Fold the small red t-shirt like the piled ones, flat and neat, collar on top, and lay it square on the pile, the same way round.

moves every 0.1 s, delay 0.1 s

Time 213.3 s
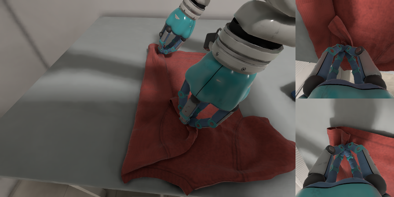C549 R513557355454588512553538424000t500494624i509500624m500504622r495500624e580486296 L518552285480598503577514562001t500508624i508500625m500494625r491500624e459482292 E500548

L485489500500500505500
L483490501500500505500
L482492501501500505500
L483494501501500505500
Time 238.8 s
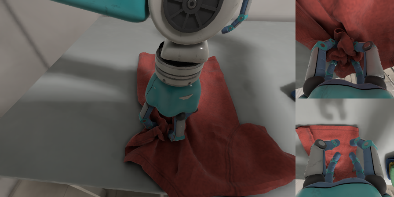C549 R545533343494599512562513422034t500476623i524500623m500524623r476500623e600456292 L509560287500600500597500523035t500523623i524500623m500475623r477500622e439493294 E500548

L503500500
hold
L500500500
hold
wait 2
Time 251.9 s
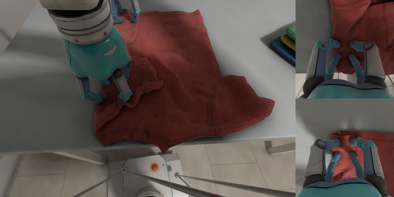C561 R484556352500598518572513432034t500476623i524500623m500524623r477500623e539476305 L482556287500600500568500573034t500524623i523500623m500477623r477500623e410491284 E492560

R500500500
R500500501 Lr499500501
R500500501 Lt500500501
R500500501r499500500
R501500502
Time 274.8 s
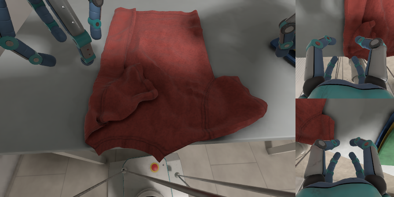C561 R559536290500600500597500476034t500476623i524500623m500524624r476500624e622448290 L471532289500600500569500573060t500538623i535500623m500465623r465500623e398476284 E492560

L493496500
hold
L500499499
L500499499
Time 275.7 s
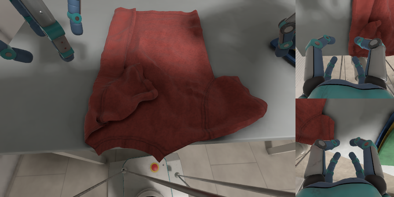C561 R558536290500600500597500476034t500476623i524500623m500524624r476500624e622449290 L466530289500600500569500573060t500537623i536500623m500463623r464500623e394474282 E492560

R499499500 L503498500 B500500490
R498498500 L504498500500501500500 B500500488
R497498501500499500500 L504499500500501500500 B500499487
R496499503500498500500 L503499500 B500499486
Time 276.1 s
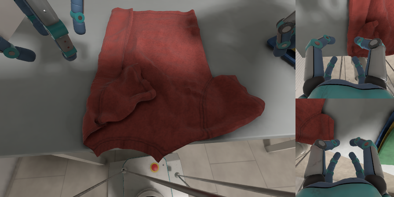C561 R558536291500600500597500477034t500476623i524500623m500524624r476500624e621449291 L467530290500600500569500572060t500537623i536500623m500463623r464500623e395474283 E492560

R495499504500497500500 L502499500500501500500 B500498485
R494498504500497500500 L503498500 B500498483
R493498505501497500500 L503498500 B500497482
R493499505501497500500 L503499500500501500500 B500496481
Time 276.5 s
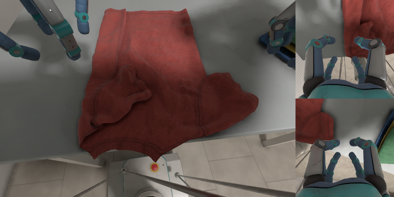C561 R556536293500600500598500481034t500476623i524500623m500524624r476500624e619449293 L469530290500600499570500571060t500537623i536500623m500463623r464500623e396475283 E492560

R492499506500497500500e491498507 L503499500 B500495480
R492499506500496500500e491497507 L503499500 B500495479
R491499506500496500500 L503498500 B500494479
R490499506500496500500 L503498500 B500493478
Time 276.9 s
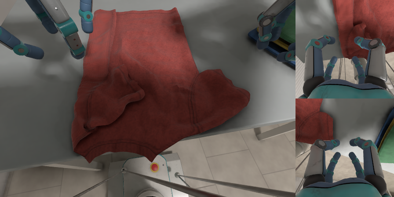C561 R552536295500600500599500486034t500476623i524500623m500524624r476500624e615448295 L470530290500600499571500570060t500537623i536500623m500463623r464500623e398475284 E492560

R490498506500496500500 L503499499 B500492477
R490498506500496500500 L503499499500501500500 B500491476
R489499506500496500500 L503499500 B500490476
R488499506500495501500 L503499500 B500489475
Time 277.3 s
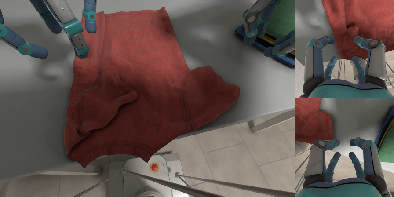C561 R549536298500600500600500491034t500476623i524500623m500524624r476500624e612448297 L471530290500600499571500570060t500537623i536500623m500463623r464500623e399475286 E492560

R488499506500495501500 L503499500 B500488475
R488499506501495500500 L503498500 B500487475
R488499506501495500500 L503498499 B501486475
R488498506500496500500 L503498499 B501485474
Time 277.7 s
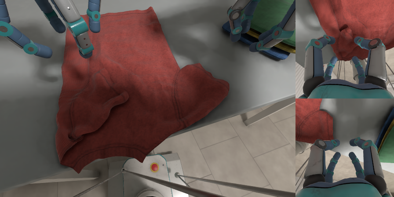C561 R543536301500600500600500498034t500476623i524500623m500524624r476500624e607449300 L472530291500600499572501570060t500537623i536500623m500463623r464500623e401475286 E492560

R488499505500496500500 B501484477
R487499505500495500500 L501499499 B502483475
R488498503500495500500 L502499498 B502483475
R488499505500496500500 B502481479
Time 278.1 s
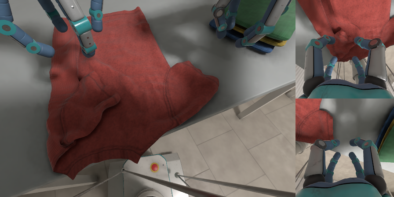C561 R537536304500600500600500506034t500476623i524500623m500524624r476500624e601450304 L473530291500600499572500570060t500537623i536500623m500463623r464500623e401475286 E492560

R487499504500495500500 B503481478
R489498503501496500500 L501498499 B504480478
R490499503501496500500e489498504 B504479482
R489499503500496500500 L500499499501499500500 B504478483
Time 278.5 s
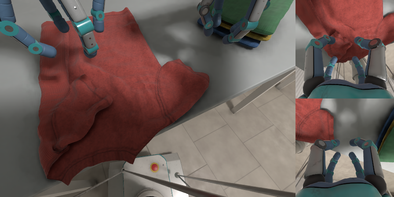C561 R533536306500600500599500512034t500476623i524500623m500524624r476500624e597451306 L474530291500600499572500570060t500537623i536500623m500463623r464500623e402475287 E492560

R489498502500496500500 B504477484
R490498502500496500500 L500499497500499500500 B504477486
R491499502500497500500 B504476488
R492499501500497500500 L500498498500499500500 B504475489
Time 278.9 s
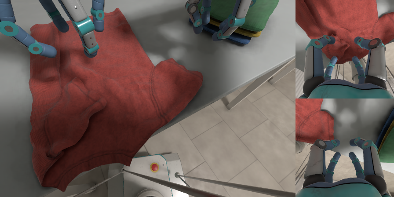C561 R527536308500600500598500519034t500476623i524500623m500524624r476500624e591450308 L474530291500600500571500571060t500537623i536500623m500463623r464500623e401475286 E492560

R493499501500497501500 B504475491
R494498501 L499499499500499500500 B504474493
R495499500500498500500 L499499499 B503474495
R496499500 L499499498500499500500 B503474497
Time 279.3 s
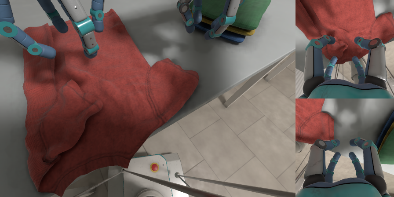C561 R524536308499600500597500522034t500476623i524500623m500524624r476500624e589451309 L474529290500600500570500572060t500537623i536500623m500463623r464500623e401475286 E492560

R497498500 L499498498 B503474497
L499499499
R499499499500499500500
R499499499 L499499499500499500500
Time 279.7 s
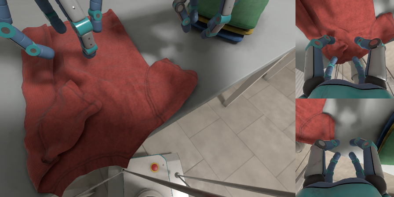C561 R523536309500600500597500524034t500476623i524500623m500524624r476500624e587451309 L473529290500600500569500572060t500537623i536500623m500463623r464500623e401475285 E492560

R499499500
hold
hold
R500499497 L500499516501497500500t500497500i497500500m500504500r503500500 B500500500
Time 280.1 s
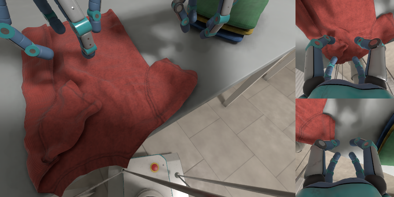C561 R523536309500600500597500525034t500476623i524500623m500524624r476500624e587451309 L473530290500600500569500573060t500537623i536500623m500463623r464500623e401475285 E492560

R500499496500501500500 L501499534502494500500t500488500i488500500m500512500r512500500
R501500495500502500500 L502498539502494500500t500488500i488500500m500512500r512500500
R498500496 L499500539502493500500t500496498i493500498m500507498r507500498
R497501497500501500500 L497501539503492499500t500487495i480500492m500520492r520500492
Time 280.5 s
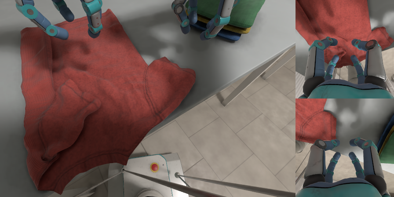C561 R522536308500600500597500523034t500476623i524500623m500524624r476500624e587451310 L473529302500600501564499577042t500527623i528500623m500472623r472500623e402474287 E492560

R498500495 L499500535503493499500t500496499i495500498m500505498r505500498
R501500493500502500500 L501499533503494500500t500489497i486500495m500514495r514500495
R502501494 L503500533503493500500t500504503i507500504m500493504r493500504
R502502496500502500500 L502501533503493500500
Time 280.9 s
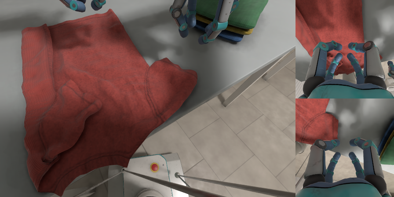C561 R522537306500600500598500522034t500476623i524500623m500524624r476500624e586452310 L473530316501600504556496583023t500520621i517500619m500483619r483500619e406474288 E492560

R501502496500502500500 L501501530502494500500
R501501495500502500500 L501500527502494500500
R501501494500502500500 L502500525503493499500
R500502495 L501501523503493499500
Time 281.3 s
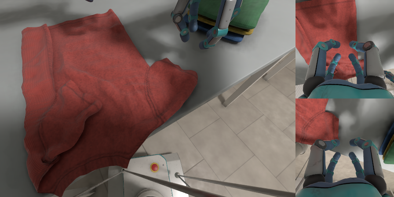C561 R522538305500600500598500519034t500476623i524500623m500524624r476500624e587453310 L474531331500600507546494588033t500523623i523500623m500477623r477500623e412474289 E492560

R500502496500501500500 L500502521503494500500
R500502496501502500500 L501502520502495500500
R500502495501502500500 L501503518501496500500
R500503495500502500500 L500505517501497500500
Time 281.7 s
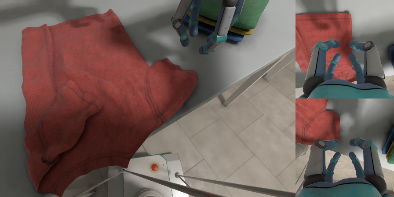C561 R522540303500600500599500516034t500476623i524500623m500524624r476500624e586454310 L474532341500599511538490592033t500524623i523500623m500477623r477500623e417474291 E492560

R500503495 L500507517501498500500
R501503495500501500500 L501509516502498500500
R501504495500502500500 L501510514502497500500
R500504495 L500511513501497499500
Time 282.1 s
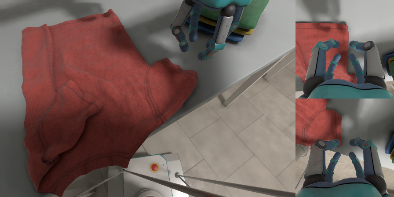C561 R522541301500600500599500514034t500476623i524500623m500524624r476500624e586455310 L474535348500599511535489593033t500524623i523500623m500477623r477500623e423475291 E492560

R500504496500501500500 L500512513501497499500
R500504496500501500500 L501514512501498500500
R501505495500502500500 L501514510501498500500
R501505495 L500514508501497500500
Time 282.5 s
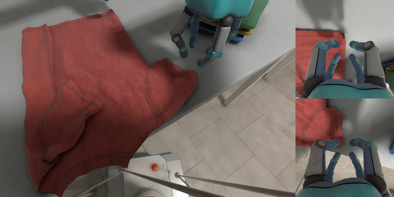C561 R523544300500600500599500512034t500476623i524500623m500524624r476500624e585457310 L474541354500599513530488594033t500524623i523500623m500477623r477500623e431478291 E492560

R500505495500501500500 L500514506501497500500
L500509503
L500502501
hold
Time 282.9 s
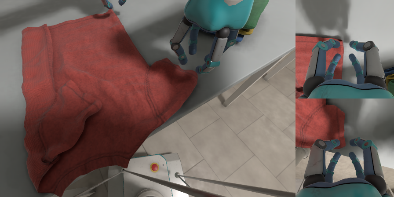C561 R523546298500600500600500510034t500476623i524500623m500524624r476500624e585459310 L475547358500599514527487595033t500524623i523500623m500477623r477500623e436481290 E492560

hold
hold
hold
hold
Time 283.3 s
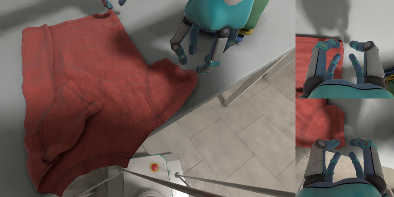C561 R523546298500600500600500510034t500476623i524500623m500524624r476500624e585459310 L475548358500599514527487595033t500524623i523500623m500477623r477500623e437481290 E492560

L501497499
hold
hold
hold
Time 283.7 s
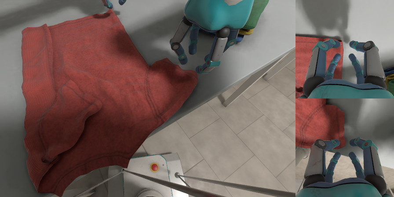C561 R523546298500600500600500510034t500476623i524500623m500524624r476500624e585459310 L475547358500599514527486595033t500524623i523500623m500477623r477500623e437481290 E492560

R500503499 L501502496499500500500
R500507499 L502505492497500500500
R499508499 L503506491496500500500
R499507499 L503505492496500499500
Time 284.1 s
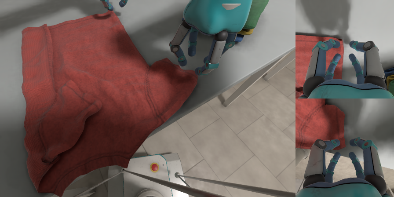C561 R523548298500600500600500510034t500476623i524500623m500524624r476500624e585460310 L475549357500599512527488596033t500524623i523500623m500477623r477500623e437481290 E492560

R499507499 L502505493496500499500
R500506499 L501505495496500500500
R500506499 L501505497
R500506499 L501504498499500500500
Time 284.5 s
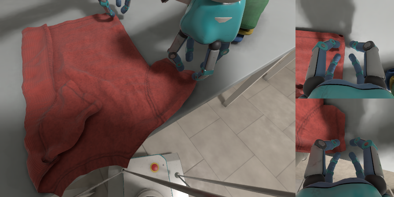C561 R522551298500600500600500510034t500476623i524500623m500524624r476500624e584463311 L476551354501600507527493596033t500524623i523500623m500477623r477500623e440483290 E492560

R499506499 L500504498
R499505499 L500504498
R500505499 L500504499
R500504499 L500504499499500500500
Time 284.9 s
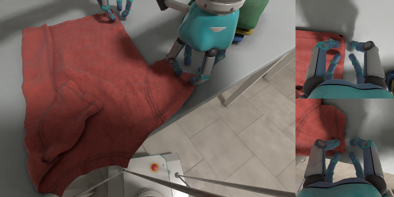C561 R522554298500600500600500510034t500476623i524500623m500524624r476500624e583465311 L476554354501600505527495596033t500524623i523500623m500477623r477500623e442484289 E492560

R500504499 L500504499
R500504499 L501503499
R501503499 L500501499
Re498498501
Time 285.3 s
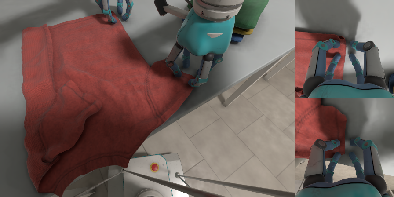C561 R522556298500600500600500510033t500477623i524500623m500524624r477500623e583467311 L476556354501600504527496596033t500524623i523500623m500477623r477500623e446484288 E492560

Rr499500500 Lm500498501
Rt500498501
Rt500502501i495500500m500495500r503500501 Lt500495500i496500500m500502501r504500500
R500502499t500503501m500494500 L499501499i495500500m500504501r505500500
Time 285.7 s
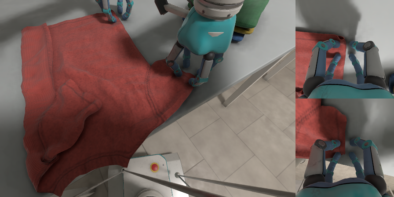C561 R522556298499600500600501510033t500477622i524500623m500524624r477500623e582465311 L476556354501600504527496596033t500524623i523500623m500477623r477500623e445484289 E492560

R499502498t500504501i494500500m500494500r504500501 L498501498t500495500i495500500r505500500
R499502498t500504500i494500499m500494499r504500500 L497501498t500495500i495500500m500504500r505500500
R500502497t500504500i494500499m500494499r504500500 L497501498t500495500i495500500m500504500r505500500
R500502497501500499500t500504501i495500500m500494500r504500501 L497501498t500495500i495500500m500504501r505500500
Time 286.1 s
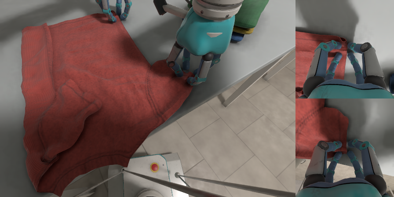C561 R521556298499600500600501510021t500483623i518500623m500517624r482500623e582465311 L476556353501600504527496596022t500517623i518500623m500482623r482500623e443485289 E492560

Rt500503501i496500500m500495500r504500501 Lt500495500i495500500r505500500
R499501498t500503501i495500500m500495500r504500501 L498500499t500495500i495500500m500504501r505500500
Rt500504500i495500500m500494499r505500500 L498501499t500494500i495500500m500504500r505500500
R500502498t500504500i495500500m500494500r505500500 L498501499t500494500i495500500m500505500r506500500
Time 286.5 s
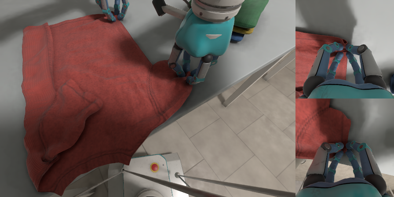C561 R521556297500600500600500510010t500488623i513500623m500512623r487500623e581466311 L475556353501600504527496596011t500511624i513500623m500487623r487500624e441485289 E492560

Rt500504500i495500500m500495500r505500500 Lt500494499i494500499m500505500r506500499
Rt500505500i494500499m500494499r505500500 Lt500494499i493500499m500506500r507500499
Rt500499500i493500499m500492501r500500499 L498502499t500497498i498500499m500505499r508500499
R501503499t500500499i491500500m500491500r500500499 Lt500491495i490500495m500509495r511500494
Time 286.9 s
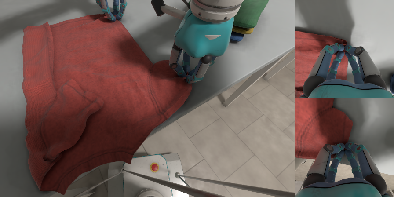C561 R520556297500600501600500510004t500490624i510500625m500508625r490500624e580466311 L475555353501600504527496596006t500509625i511500624m500490624r489500625e440485289 E492560

Rt500502499i490500500m500495497r502500499 Lt500479487i475500483m500525483r526500481
Rt500514493i480500486m500481485r518500490 Lt500470478i464500470m500535470r537500467
Rt500523485i469500471m500469471r530500478 Lt500468475i462500465m500538465r540500462
Rt500529477i462500457m500462460r536500466 L499501499
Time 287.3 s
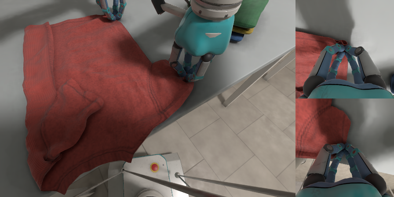C561 R521555297500600501600500510001t500490624i507500627m500504625r492500623e580465311 L474555353501600504527496596003t500508624i509500623m500492623r491500624e439485289 E492560

Rt500528478i463500461m500462461r534500468
Ri463500462
hold
R500502498
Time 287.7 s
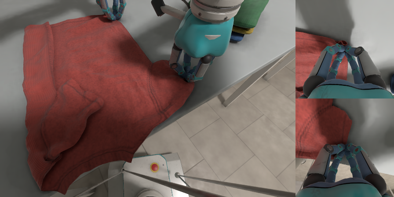C561 R520556297500600501600500510000t500491623i506500624m500504624r494500622e580466311 L474555353501600504527496596002t500507624i508500623m500492623r492500624e439485289 E492560

R499499498 L498498498
R498496497 L497495497
R497493497 L496493498
R497491497 L496491498
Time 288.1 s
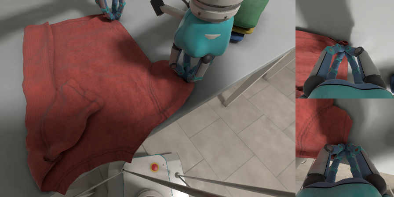C561 R520555296500600500600500510000t500491623i506500624m500504624r494500622e580465311 L474555352501600504527496596001t500507624i508500623m500492623r492500624e437484289 E492560

R497491497 L497491497
R497491498 L497491497
R497491498 L497491498
R497492498 L498492498
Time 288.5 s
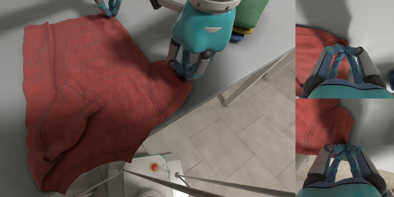C561 R519552295500600500600500510000t500491623i506500624m500504624r494500622e579463311 L472552351501600504527496596001t500507624i508500623m500492623r492500624e433483290 E492560

R499494498 L499494498
hold
R500499499
L500499499
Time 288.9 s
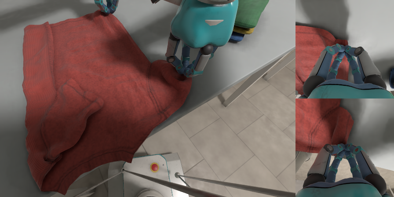C561 R518550295500600500600500510000t500491623i506500624m500504624r494500622e579462311 L472550351501600504527496596001t500507624i508500623m500492623r492500624e431482290 E492560

hold
hold
L500499499
hold
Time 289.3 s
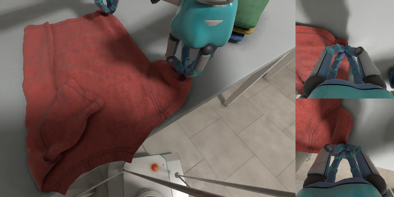C561 R518550295500600500600500510000t500491623i506500624m500504624r494500622e579462311 L472550351501600504527496596001t500507624i508500623m500492623r492500624e431482290 E492560

L499499499
hold
L500499499
hold
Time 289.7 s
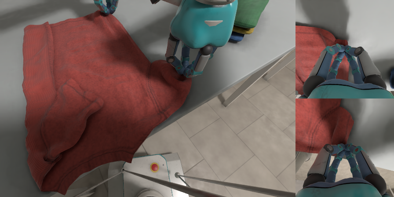C561 R518550295500600500600500510000t500491623i506500624m500504624r494500622e579462311 L471550351501600504527496596001t500507624i508500623m500492623r492500624e431482290 E492560

hold
hold
R495493497501503498500 L497496498502500497500
R489488494502505497500 L495494496504500494500
